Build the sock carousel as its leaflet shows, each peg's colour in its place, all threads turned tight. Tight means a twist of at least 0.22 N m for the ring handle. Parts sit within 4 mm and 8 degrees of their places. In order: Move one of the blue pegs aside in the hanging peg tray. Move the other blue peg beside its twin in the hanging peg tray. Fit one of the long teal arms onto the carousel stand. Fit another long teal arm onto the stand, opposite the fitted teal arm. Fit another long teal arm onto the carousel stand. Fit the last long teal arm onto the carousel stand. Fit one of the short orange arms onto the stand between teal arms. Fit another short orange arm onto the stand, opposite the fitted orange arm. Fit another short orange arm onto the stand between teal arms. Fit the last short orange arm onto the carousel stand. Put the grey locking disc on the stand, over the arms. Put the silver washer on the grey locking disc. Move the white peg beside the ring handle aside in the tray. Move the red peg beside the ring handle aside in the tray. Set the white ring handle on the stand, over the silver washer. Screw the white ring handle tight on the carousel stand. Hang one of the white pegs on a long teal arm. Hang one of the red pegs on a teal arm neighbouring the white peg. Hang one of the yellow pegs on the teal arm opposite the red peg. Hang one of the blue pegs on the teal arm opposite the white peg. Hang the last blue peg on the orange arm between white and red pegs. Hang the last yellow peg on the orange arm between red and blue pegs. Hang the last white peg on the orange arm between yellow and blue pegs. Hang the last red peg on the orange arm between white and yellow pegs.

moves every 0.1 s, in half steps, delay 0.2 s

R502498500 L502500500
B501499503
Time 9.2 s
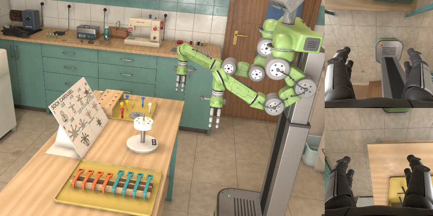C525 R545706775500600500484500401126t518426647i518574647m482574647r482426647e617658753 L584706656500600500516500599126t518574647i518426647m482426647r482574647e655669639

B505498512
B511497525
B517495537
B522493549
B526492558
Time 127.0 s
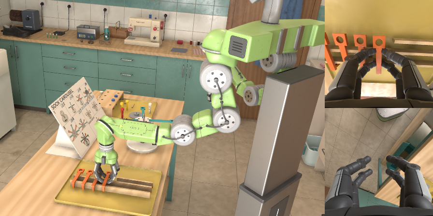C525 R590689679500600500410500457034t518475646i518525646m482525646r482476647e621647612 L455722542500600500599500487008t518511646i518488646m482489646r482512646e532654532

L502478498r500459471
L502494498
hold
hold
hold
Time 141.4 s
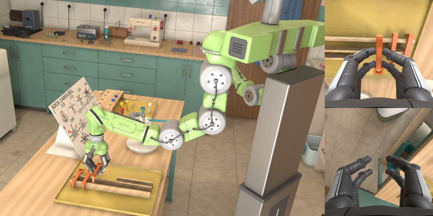C525 R590689679500600500410500457034t518475646i518525646m482525646r482476647e621647612 L445715544500600500401500515007t518512645i518488646m482488645r482512646e521662534

hold
L504494506500502500500
L512488520500504500500
L522480542500506500500
L534470564500510500500
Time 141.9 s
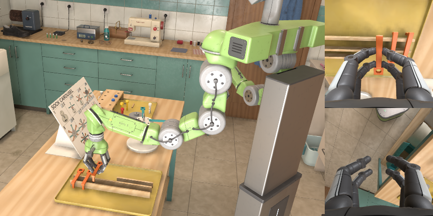C525 R590689679500600500410500457034t518475646i518525646m482525646r482476647e621647612 L445714546500600500401500517008t518512645i518488646m482488646r482512646e521662534

L542462582500512500500t500478488i500533480m500532481r500467480
L550456590500514500500t500475486i500536477m500536477r500463477
L552454594500516500500t500472483i500540472m500539473r500460472
L554454594500516498500t500471482i500541470m500541471r500459470
L554454594500516498500
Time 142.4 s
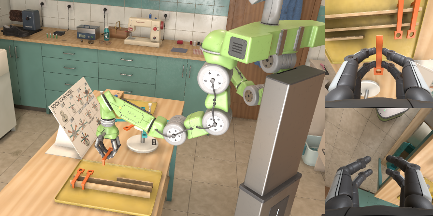C525 R590689679500600500410500457034t518475646i518525646m482525646r482476647e621647612 L456705567499600499404499528007t518512645i518488646m482488645r482512646e527659540

L554454592500516498500r500459471
L552454594502516498500
L552454596502516498500
L550456598500516498500
L550458598500516498500t500474485i500539474m500538475r500462475
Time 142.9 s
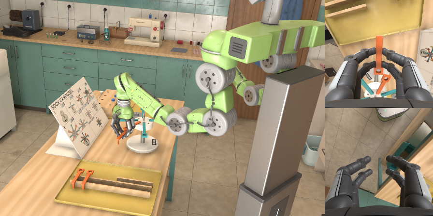C525 R590689679500600500410500457034t518475646i518525646m482525646r482476647e621647612 L470693592499600499409500541007t518511645i518488645m482488645r482511645e530651548

L550460598502514498500t500473484i500540473m500539473r500461473
L550460598502514498500t500471483i500541471m500541471r500459471e498460552
L550462596502514500500t500474485i500538474m500538475r500462475
L552466596502514500500t500471482i500541470m500541471r500459471
L556472594502514500500
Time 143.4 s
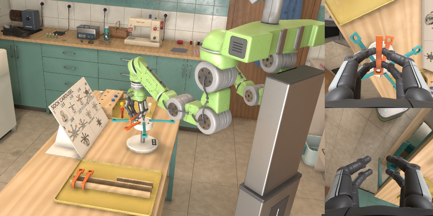C525 R590689680500600500410500457034t518475646i518525646m482525646r482476647e621646612 L483682618500600498415501553007t518511645i518488646m482488645r482512646e529641561

Re498502502 L560474596502512500500e506460558
L558492588502512498500
L554514576502512500500
L542538556502508500500
L528552536502504500500
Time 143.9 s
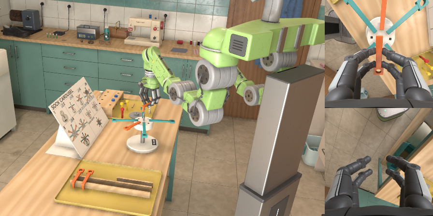C525 R590689680500600500410500457034t518475646i518525646m482525646r482476647e621647612 L498680642500600498422501563007t518511645i518488645m482488645r482511645e531634576

L514550516502502500500
L506536502
L500518498
L500508496t500476487i500535477m500535478r500465478
Lt500480490i500531482m500530483r500470483
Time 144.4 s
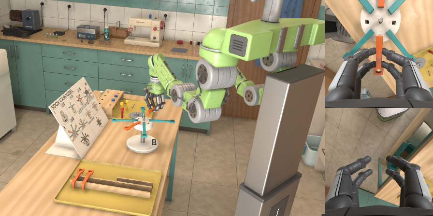C525 R590689680500600500410500457034t518475646i518525646m482525646r482476647e621647612 L502690648500600498424501565007t518511645i518488645m482488645r482511645e533639579

hold
hold
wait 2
L498498494
hold
hold
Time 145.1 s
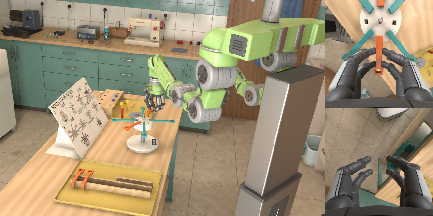C525 R590689680500600500410500457034t518475646i518525646m482525646r482476647e621647612 L502690648500600499424501564008t518512645i518488646m482488646r482512646e533639578

hold
L502508500
L502518502
L502520500
L502516498502500502500
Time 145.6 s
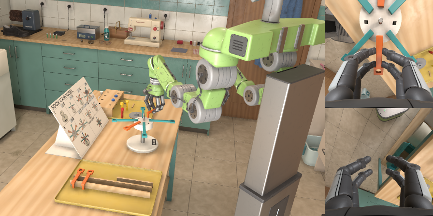C525 R590689680500600500410500457034t518475646i518525646m482525646r482476647e621647612 L502692648500600498424501564008t518512645i518488646m482488646r482512646e533640578

hold
L500502496
hold
hold
L500508496
L500518496
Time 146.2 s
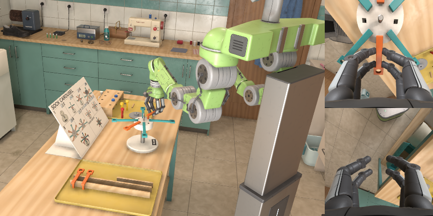C525 R590689680500600500410500457034t518475646i518525646m482525646r482476647e621647612 L502695648499600499424500565008t518512645i518488646m482488646r482512646e533641578

L500522496
L500520498
L500512496
hold
L500500496t500478488i500533480m500533481r500468481
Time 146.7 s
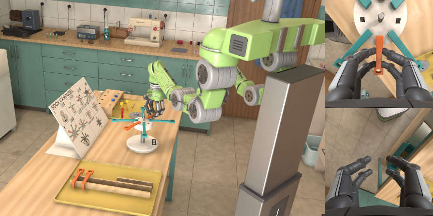C525 R590689680500600500410500457034t518475646i518525646m482525646r482476647e621647612 L502699648500600499424500565008t518512645i518488646m482488646r482512646e533643578

Lt500475486i500536476m500536477r500464477
Lt500479489i500530482m500530483r500470483
Lt500493497i500511496m500511496r500489496
Lt500501500i500499500m500499500r500501500
Lt500501500i500499500m500499500r500501500
Lt500502500i500498500m500499500r500501500
Lt500502500i500498500m500498500r500502500
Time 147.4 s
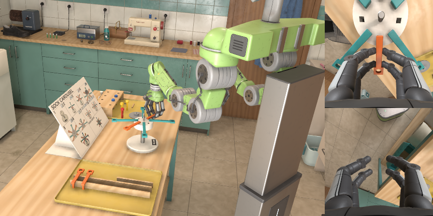C525 R590689680500600500410500457034t518475646i518525646m482525646r482476647e621647612 L502699648499600499424500565012t518514646i518487646m482486646r482514646e533643578

Lt500503500i500497500m500497500r500503500
hold
Li500497500m500497500r500503500
Lt500502500i500497500
L502496498m500498500r500502500
L502488498
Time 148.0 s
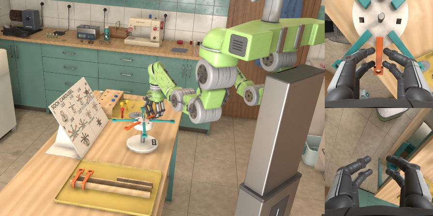C525 R590689680500600500410500457034t518475646i518525646m482525646r482476647e621647612 L502700648499600499424500564019t518517646i518483646m482483646r482517646e533644578

L500474496m500499500r500501500
L494454492
L486440482500498500500
L470434462500494498500t500501500
L454438442498492498500
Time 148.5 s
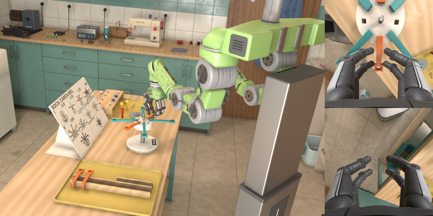C525 R590689680500600500410500457034t518475646i518525646m482525646r482476647e621647612 L501693647499600500423500564022t518519646i518481646m482481646r482519646e533640577

L440456422498490500500
L434476408498488500500
L430498400500486500500
L432512398500484500500
L434526396498484500500
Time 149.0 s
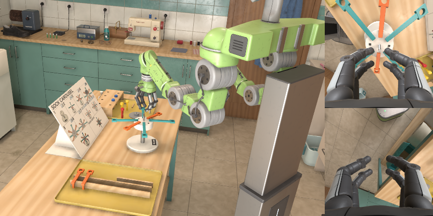C525 R590689680500600500410500457034t518475646i518525646m482525646r482476647e621647612 L487681629500600500418500557023t518520646i518481646m482481646r482519646e529638565

L438532398498486500500e488532454
L438536398498486500500e488534458
L440538400498484500500
L440542402498484500500
L440546404500484502500
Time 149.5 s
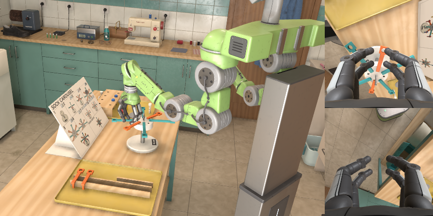C525 R590689680500600500410500457034t518475646i518525646m482525646r482476647e621647612 L470689603500600500411500545023t518520646i518481646m482481646r482519646e526646553

L440548406500484502500
L438550406500484502500
L438550406498486502500
L438550406498486502500
L440548406500486502500
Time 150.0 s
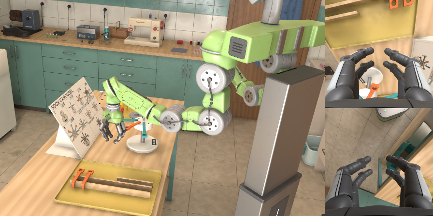C525 R590689679500600500410500457034t518475646i518525646m482525646r482476647e621647612 L453702578501600500405501532023t518520646i518481646m482481646r482519646e521652544

L442548406500484502500
L446546408500486502500
L450540414500488502500
L464530432498490502500
L478518456498494504500
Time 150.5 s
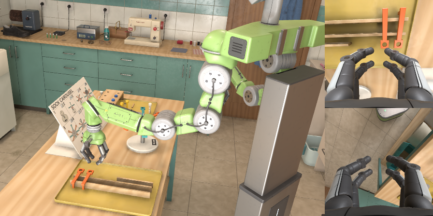C525 R590689679500600500410500457034t518475646i518525646m482525646r482476647e621647612 L437715553501600500402501519023t518520646i518481646m482481646r482519646e511655537

L492508480
L500500494
hold
hold
hold
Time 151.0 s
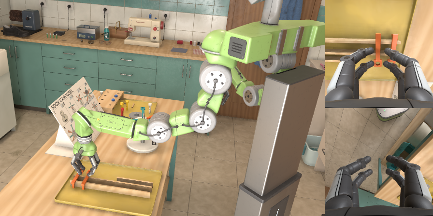C525 R590689679500600500410500457034t518475646i518525646m482525646r482476647e621647612 L433719545500600500401500516023t518520646i518481646m482481646r482519646e509656535

hold
L502498502
hold
hold
hold
L508498510t500506500i500493500m500493500r500507500
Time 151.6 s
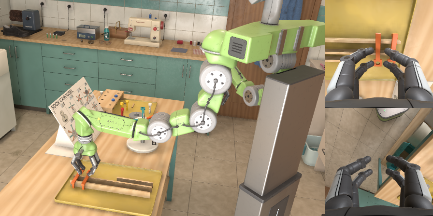C525 R590689679500600500410500457034t518475646i518525646m482525646r482476647e621647612 L433719546500600499401500516023t518520646i518481646m482481646r482519646e509656535

L512500518
L510500514
hold
L502498500
hold
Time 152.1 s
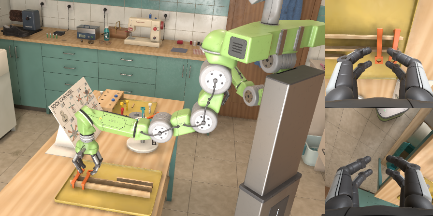C525 R590689679500600500410500457034t518475646i518525646m482525646r482476647e621647612 L434719548500600499401500516036t518526646i518474646m482474646r482526646e511656536

L502498498t500499500i500502500m500502500r500497500
L500500488t500497500i500504500m500504500r500495500
L500502478m500504500
L500502482t500497500i500504500m500504500r500496500
Lt500497500i500503500m500503500
Lt500501501i500501500m500501500
Lt500493498i500512496m500512496r500487496
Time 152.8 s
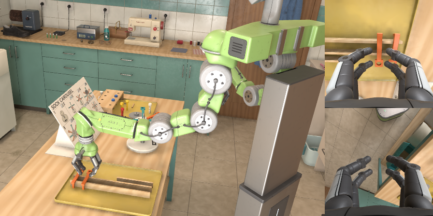C525 R590689679500600500410500457034t518475646i518525646m482525646r482476647e621647612 L434720545500600500401500516028t518522646i518478646m482479646r482521646e510656535

L504498502t500504500i500496500m500496500r500505500
L504496510t500505501i500493501m500493501r500508501
L504496518
L504496516
Lt500501500
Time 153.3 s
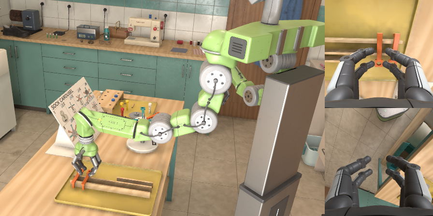C525 R590689679500600500410500457034t518475646i518525646m482525646r482476647e621647612 L434719547500600499401500516031t518524646i518477646m482478646r482523646e510656536

hold
hold
hold
L502500488t500497500i500502500m500503500r500497500
L500500478t500495500i500505500m500505500r500495500
L500498482t500495500r500495500
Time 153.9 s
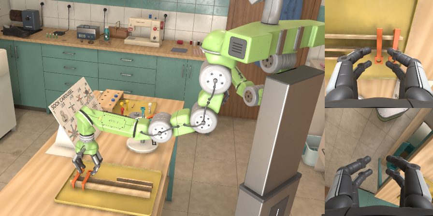C525 R590689679500600500410500457034t518475646i518525646m482525646r482476647e621647612 L434719548500600499401500516036t518526647i518474646m482475647r482526647e510656536

Lt500496500i500504500m500504500r500496500
Lt500492497i500511496m500511496r500488496
Lt500499500i500502500m500501500r500499500
L502500500
L502514502i500496502
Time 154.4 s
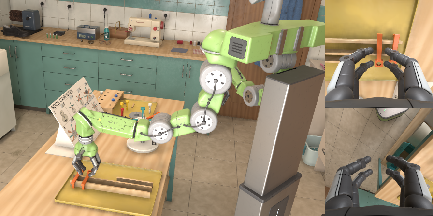C525 R590689679500600500410500457034t518475646i518525646m482525646r482476647e621647612 L434719545500600500401500516018t518517645i518484645m482484645r482516645e510656535

L502528502
L502534500
L502530500
L502516500
hold
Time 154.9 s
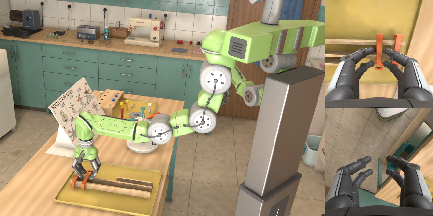C525 R590689679500600500410500457034t518475646i518525646m482525646r482476647e621647612 L434725546500600500401500516023t518520647i518481646m482481646r482519647e510658535

hold
hold
hold
Lt500497500i500502500m500502500r500497500
Lt500495500i500505500m500505500r500495500
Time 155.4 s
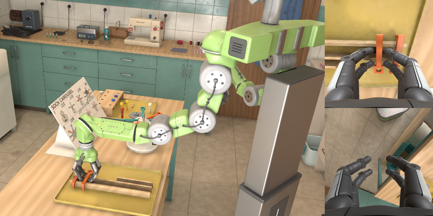C525 R590689679500600500410500457034t518475646i518525646m482525646r482476647e621647612 L434727546500600499401500516023t518519647i518481646m482481646r482519647e510658535

Lt500495500r500495500
Lt500495500i500505500m500505500r500495500
Lt500495500i500505500m500505500r500495500
Lt500495500i500505500m500505500r500495500
L504500500t500494497i500509496m500509496r500491496
Lt500482490i500526486m500526486r500474486
